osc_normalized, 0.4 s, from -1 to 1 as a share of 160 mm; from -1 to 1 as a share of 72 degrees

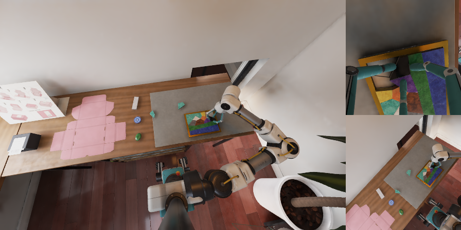R 450 -372 898, -9 8 -99, -74 66 12, 32, tips 0 -24 199, 18 11 199, -19 11 198. Base. Camera 176 -20 1725, 40 -6 -92, -17 -99 -1

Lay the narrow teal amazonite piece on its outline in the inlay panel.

[-0.006, 0.001, 0.070, 0.000, 0.000, 0.000, 0.55, 0.000, -0.015, 0.008, 0.030, 0.016, 0.008, -0.020, 0.014, 0.007, 0.000, 0.000, 0.000]
